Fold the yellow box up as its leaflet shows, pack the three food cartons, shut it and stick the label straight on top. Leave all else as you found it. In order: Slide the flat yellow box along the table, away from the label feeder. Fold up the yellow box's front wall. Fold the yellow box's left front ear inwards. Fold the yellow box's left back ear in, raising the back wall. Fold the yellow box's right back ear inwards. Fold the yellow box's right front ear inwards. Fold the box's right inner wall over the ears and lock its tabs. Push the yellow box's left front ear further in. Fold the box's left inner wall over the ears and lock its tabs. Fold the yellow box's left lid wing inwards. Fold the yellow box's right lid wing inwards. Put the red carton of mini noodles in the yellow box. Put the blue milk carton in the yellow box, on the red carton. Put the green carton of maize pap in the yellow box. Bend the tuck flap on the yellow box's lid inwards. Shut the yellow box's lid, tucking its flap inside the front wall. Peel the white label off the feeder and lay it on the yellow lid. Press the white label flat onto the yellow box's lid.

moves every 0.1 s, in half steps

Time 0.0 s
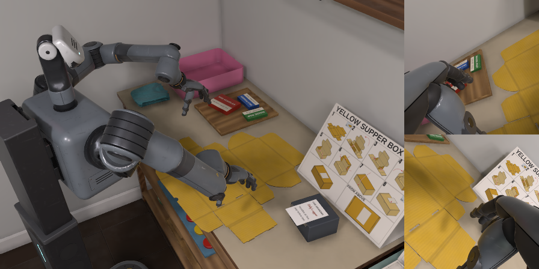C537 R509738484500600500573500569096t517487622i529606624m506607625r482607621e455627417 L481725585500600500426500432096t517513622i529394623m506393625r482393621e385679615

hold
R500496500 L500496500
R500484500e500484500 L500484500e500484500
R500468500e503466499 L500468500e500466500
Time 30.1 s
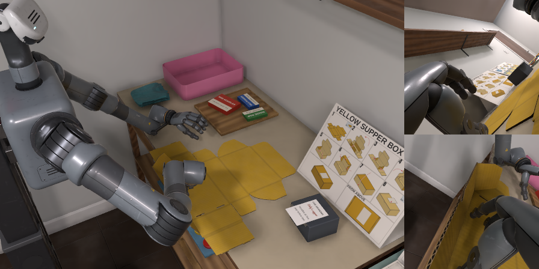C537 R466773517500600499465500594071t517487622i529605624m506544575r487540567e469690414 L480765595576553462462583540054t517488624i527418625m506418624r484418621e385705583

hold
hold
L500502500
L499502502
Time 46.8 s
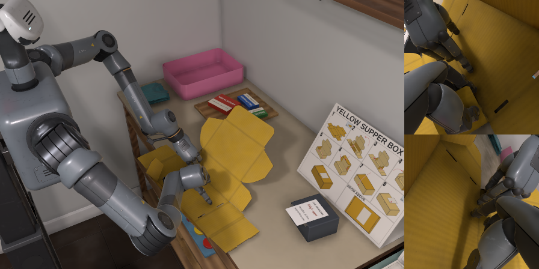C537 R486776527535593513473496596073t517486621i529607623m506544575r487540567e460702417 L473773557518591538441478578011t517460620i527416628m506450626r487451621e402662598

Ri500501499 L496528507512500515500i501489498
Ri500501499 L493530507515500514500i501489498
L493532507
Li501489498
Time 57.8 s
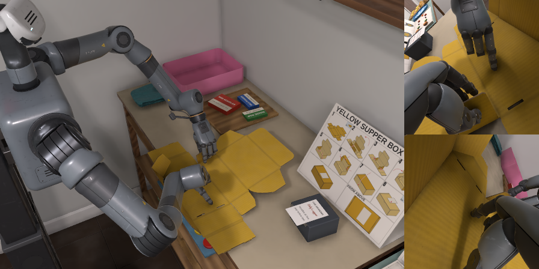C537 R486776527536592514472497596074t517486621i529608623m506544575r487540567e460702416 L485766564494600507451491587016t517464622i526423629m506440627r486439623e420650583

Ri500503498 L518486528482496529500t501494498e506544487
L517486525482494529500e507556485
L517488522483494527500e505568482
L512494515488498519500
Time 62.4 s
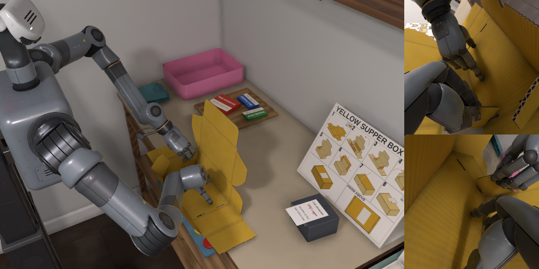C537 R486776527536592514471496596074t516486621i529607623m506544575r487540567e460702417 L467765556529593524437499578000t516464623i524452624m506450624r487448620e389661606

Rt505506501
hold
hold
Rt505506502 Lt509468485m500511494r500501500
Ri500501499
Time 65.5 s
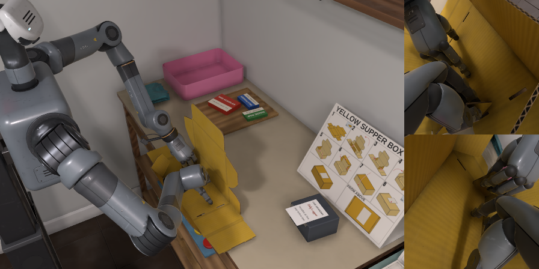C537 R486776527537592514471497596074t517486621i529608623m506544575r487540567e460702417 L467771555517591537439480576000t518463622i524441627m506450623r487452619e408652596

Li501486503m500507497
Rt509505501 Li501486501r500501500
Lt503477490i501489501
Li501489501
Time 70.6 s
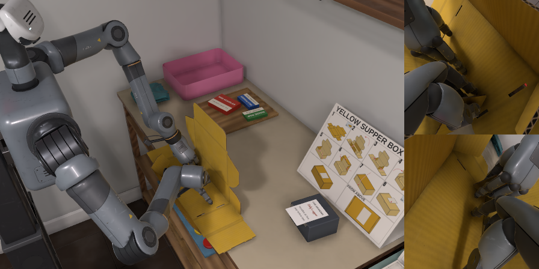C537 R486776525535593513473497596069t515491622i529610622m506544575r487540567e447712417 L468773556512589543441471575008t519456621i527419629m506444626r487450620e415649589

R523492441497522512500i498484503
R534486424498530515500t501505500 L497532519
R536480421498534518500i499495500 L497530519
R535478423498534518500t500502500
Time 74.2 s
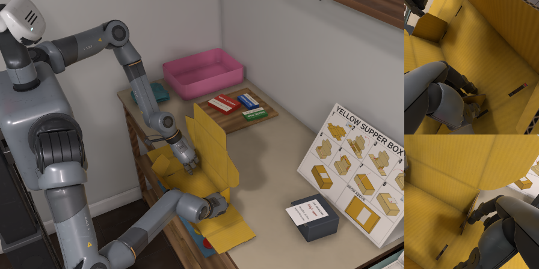C537 R490768494487594531580492559049t517502624i527590625m506544575r487540567e418714398 L468773556511589543441471575008t519456620i527419629m506444626r487450620e415648589

R479502551474512481500
R485502557477512481500
R495504563481514485500
R504504564486512489500
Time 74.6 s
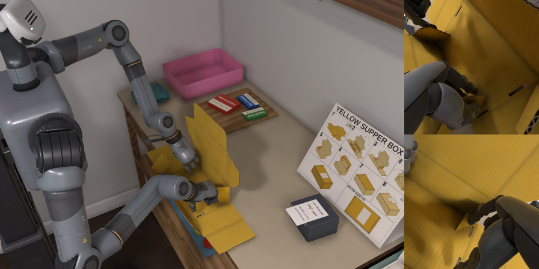C537 R487767504502599516585489552048t517502624i527589625m506544575r487540567e409722414 L468773556511589543441471575008t519456620i527418629m506444626r487450620e415648589

R512504555493508493500i500501500
R516506539
R512506522i500502500
hold
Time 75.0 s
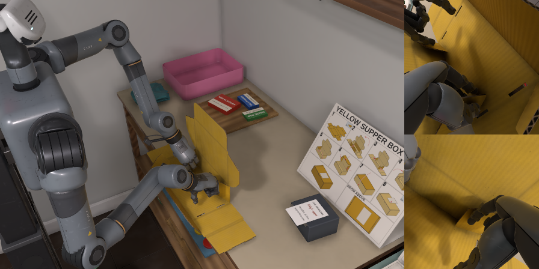C537 R488767512506599513586488549048t517502624i527589625m506544575r487540567e410724423 L468773556511589543441471575008t519456620i527418629m506444626r487450620e415648589

R505504503499502502500
Ri500502499 L496530517
hold
hold
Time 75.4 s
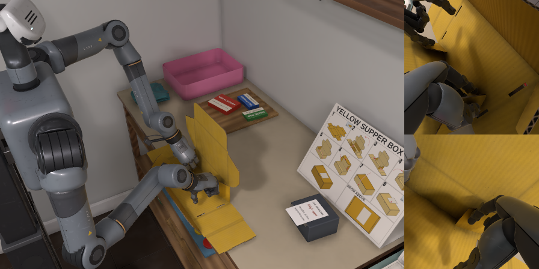C537 R488767512506599513587488548049t517502624i527590625m506544575r487540567e410725423 L468773556511589543441471575008t519456620i527418629m506444626r487450620e415648589

Ri500502500
R508506505
R510508506
hold
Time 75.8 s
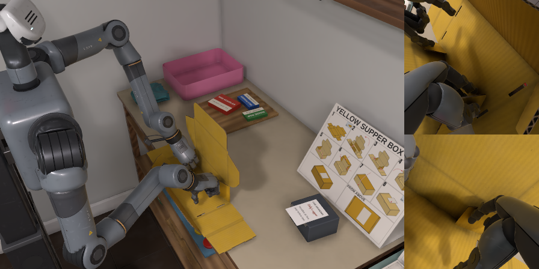C537 R489768512506599513587488548049t517502624i528591625m506544575r487540567e410725424 L468773556511589544441471575008t519456620i527418629m506444626r487450620e415648589

R506504506
hold
hold
R502480501i500498498
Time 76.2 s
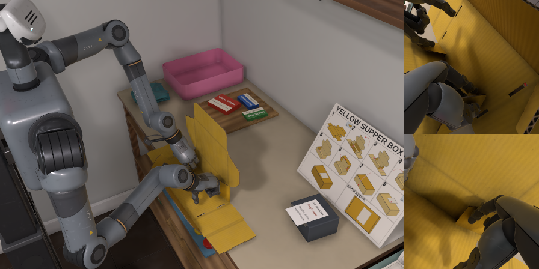C537 R489768512506599513587488548049t517502624i528591625m506544575r487540567e410725424 L468773556511589543441471575008t519456620i527418629m506444626r487450620e415648589

R501456498500498500500t500503497i500492491
R500450496t500508491i499488485
R500454493500498500500t500511485
R491468477505490503500t500509487
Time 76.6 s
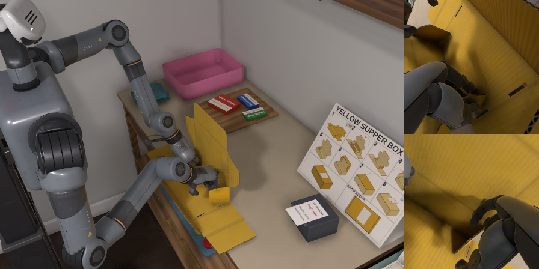C537 R488757510507599514586487549034t517510616i527578611m506544575r487540567e410724421 L468773556511589543441471575008t519456620i527418629m506444626r487450620e415648589

R480484461511480505500t500503493i500499498
R473494450516474505500t500500501i500498499
R469498445517470506500t500504501i500495498m500500498r500500498
R470500443518470509500t500501498i500501500m500500501r500501500
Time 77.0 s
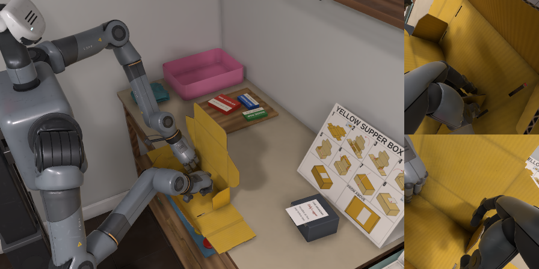C537 R481754500500597525576484563029t517514611i527576608m506544574r487540566e408717403 L468773556511589543441471575008t519456620i527418629m506444626r487450620e415648589

R470502443518470509500t500501497m500500501r500500501
R475508446518470509500i500503501m500500501r500500501
R482516450520470510500e564396408
R492520464516476508500e576402432
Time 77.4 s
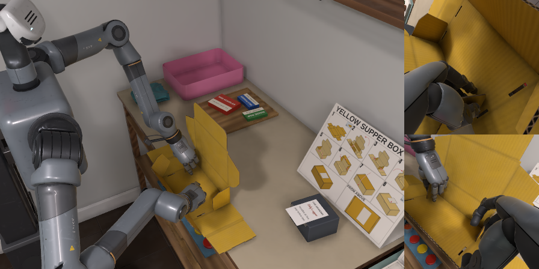C537 R474755488487592537561478576029t517515608i527578609m506544575r487540567e415698381 L468773556511589543441471575008t519456620i527418629m506444626r487450620e415648589

R500522474512484508500e578416460
R502522478509486508500e579422477
R507524478507488507500e573434490
R514542490504490505500e545484507
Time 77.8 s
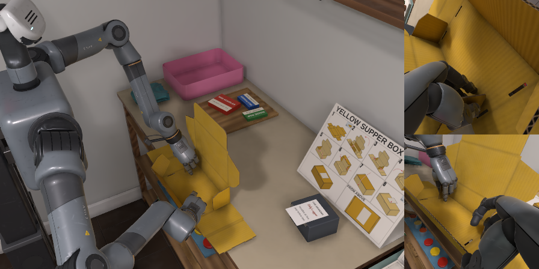C537 R472759482479588542553474581029t517515608i527578609m506544575r487540567e431681375 L468773556511589543441471575008t519456620i527418629m506444626r487450620e415648589

R519558507501492503500
R532538525500492500500
R547506535497490498500
R549484546494486494500
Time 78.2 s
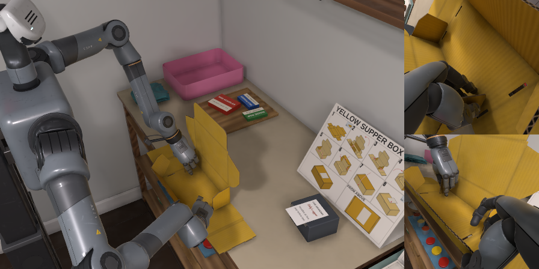C537 R478766485476588541547474584029t517515608i527578609m506544575r487540567e437688381 L468773556511589543441471575008t519456620i527418629m506444626r487450620e415648589

R543476556495484492500
R525478568495482492500
R507482575495482492500
R487490572495482490500 L495530518
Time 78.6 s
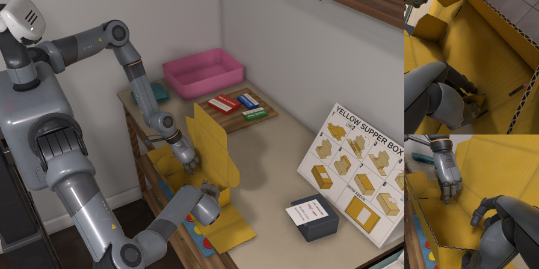C537 R483761499477591535533474591029t517515608i527578609m506544575r487540567e445693389 L468773556511589543441471575008t519456620i527418629m506444626r487450620e415648589

R474498567496484491500
R469504552497488493500
R475508532498492496500
R508504495501502503500t501500500
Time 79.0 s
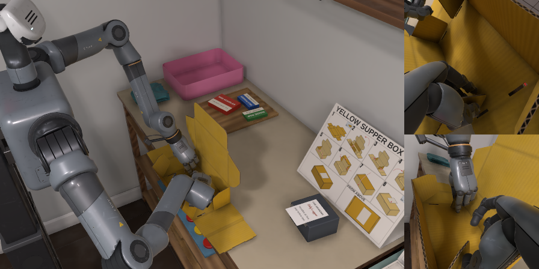C537 R477761509479593531522474594029t517515608i527578609m506544575r487540567e447697394 L468773556511589543441471575009t519456620i527418629m506444626r487450620e415648589

R540500464502512508500
R544504443502518508500
R533510433504518509500
R522514429504518509500 L496530517
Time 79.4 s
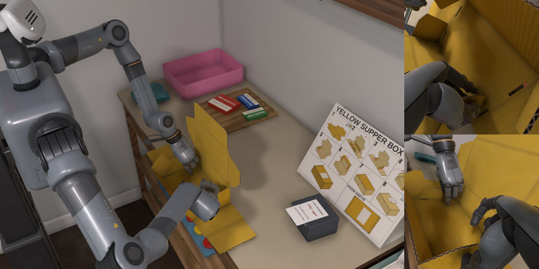C537 R483761497477591535534474590029t518515608i527578609m506544575r487540567e445692388 L468773556511589543441471575009t519456620i527418629m506444626r487450620e415648589

R515518431505518508500
R518520442506514494500
R527522453507512481500
R530524460508512477500
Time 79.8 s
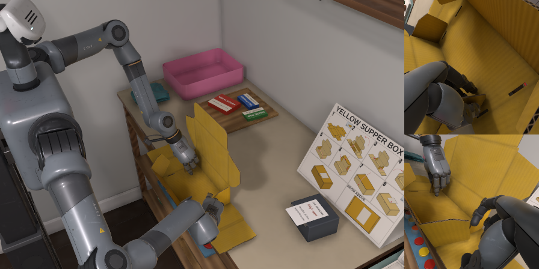C537 R487765483486589542543467584029t518515608i527578609m506544575r487540567e437689382 L468773556511589543441471575009t519456620i527418629m506444626r487450620e415648589

R527522461508512477500
R511520460509512475500
R498520458508514472500
R494520458507514474500 L496530517
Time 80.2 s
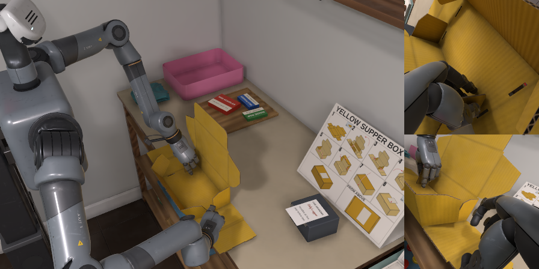C537 R491768474508587549543452577029t518515608i527578609m506544575r487540567e420696381 L468773556511589543441471575009t519456620i527418629m506444626r487450620e415648589

R494520458509514475500
R494524458509514475500
R499530461508512477500
R519546474504508486500
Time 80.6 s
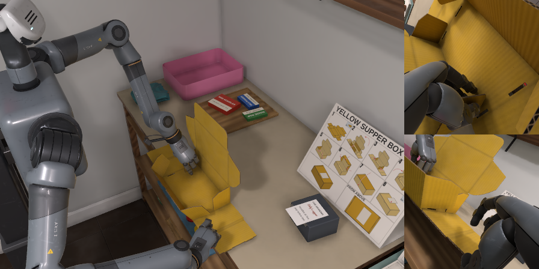C537 R490773464530579553541439568029t518515608i527578609m506544575r487540567e398707390 L468773556511589543441471575009t519456620i527418629m506444626r487450620e415648589

R537560490
R546542510e544524523
R544516523497498501500
R542504527
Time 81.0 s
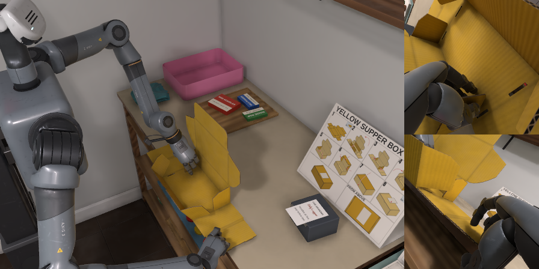C537 R498781464532578553540438567029t518515608i527578609m506544575r487540567e405713396 L468773556511589543441471575008t519456620i527418629m506444626r487450620e415648589

R540496526 L496528517
R528468520495498504500
R512440515490494505500
R502428515488490507500e536436428
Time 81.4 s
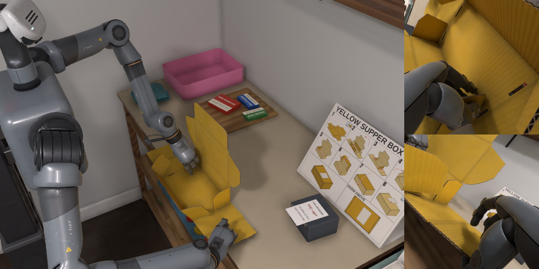C537 R503774468529581551539441571029t518515608i527578609m506544575r487540567e411709392 L468773556511589543441471575009t519456620i527418629m506444626r487450620e415648589

R496430521488488507500t499500500e547428433
R491432530490488505500e549428446
R489434536492488505500e550428456 L498530515
R483438541495488504500e553430465
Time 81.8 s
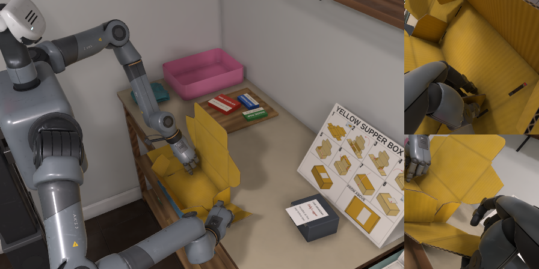C537 R500758473521586547535448578029t517515608i527578609m506544575r487540567e422693379 L468773556511589544441471575008t519456620i527418629m506444626r487450620e415648589

R481444545496490502500 L496530517
R480450549497490501500
R478454553500488500500e539458494
R474462559502490501500t501500500e507506504
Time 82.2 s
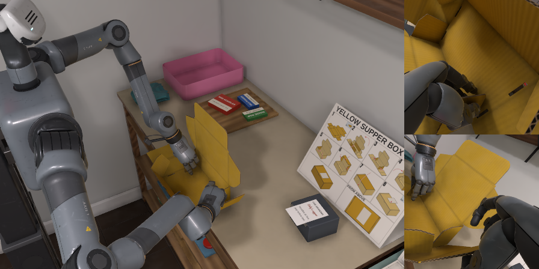C537 R494746483517587547528450582029t517515608i527578609m506544575r487540567e434679375 L468773556511589543441471575008t519456620i527418629m506444626r487450620e415648589

R472470563501492503500
R470476566499492502500
R470482566
R469488568500498500500t501501500
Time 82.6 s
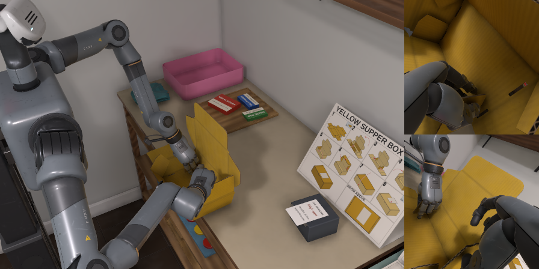C537 R486740496514587548524450584030t517515608i527578609m506544575r487540567e428693380 L468773556511589543441471575008t519456620i527418629m506444626r487450620e415648589

R474494564
R501504513
R533514452 L496530517
R549528422500504500500
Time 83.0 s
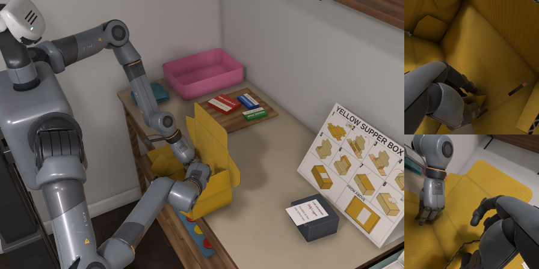C537 R485740497514587548523450584029t518516608i527578609m506544575r487540567e427694381 L468773556511589543441471575009t519456620i527417629m506444626r487450620e415648589

R552534422502506501500e554396461
R550542430500510500500e533430478
R547548437497514501500t500499500e485496493
R517544440499512502500e442530494 L496530517
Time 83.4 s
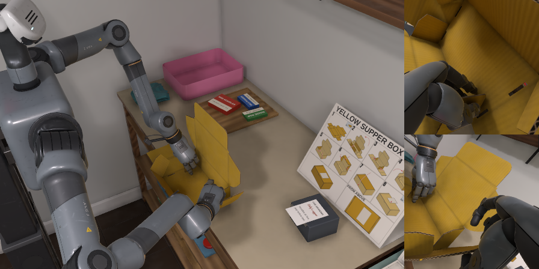C537 R495748481518586547529450581029t518516608i527578609m506544575r487540567e432682375 L468773556511589543441471575008t519455620i527418629m506444626r487450620e415648589

R476538437499508502500
R457532442502506504500
R457530449506506509500
R469532452512506515500
